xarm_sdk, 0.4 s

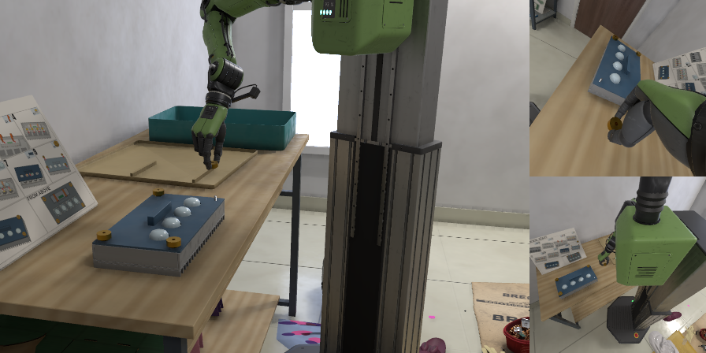R 225 -277 106, -8 -6 -100, 95 29 -9, 11, tips 15 29 124, 15 66 125, 7 45 63, -10 43 56. Base. Camera 1121 696 461, -71 -64 -28, -67 74 2
arm.set_servo_cartesian([225.4, -277.2, 106.2, -174.8, 2.0, 107.3])
arm.set_gripper_position(101)
arm.move_thumb(14.9, 28.7, 124.3)
arm.move_index(15.3, 65.6, 125.5)
arm.move_middle(6.6, 44.6, 63.2)
arm.move_ring(-9.9, 42.5, 55.7)
base.move(0.0, 0.0, 0.0)

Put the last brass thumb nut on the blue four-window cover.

arm.set_servo_cartesian([226.7, -276.4, 106.0, -174.8, 1.9, 107.8])
arm.set_gripper_position(0)
arm.move_thumb(15.5, 37.1, 122.3)
arm.move_index(16.4, 57.0, 123.5)
arm.move_ring(-9.9, 42.5, 55.6)
base.move(0.0, 0.0, 10.3)
